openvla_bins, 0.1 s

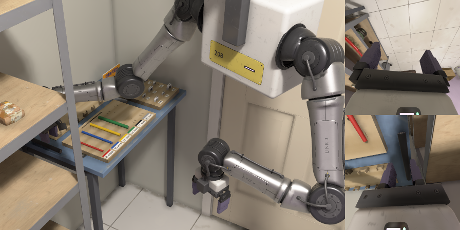R -480 82 1707, -1 82 58, -49 50 -72, 35. L 115 254 1343, -2 82 57, 66 44 -61, 94. Base. Camera 1903, 2 -82 -57

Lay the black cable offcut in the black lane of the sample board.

126 129 128 128 128 128 94 128 128 128 128 128 128 255 128 128 128
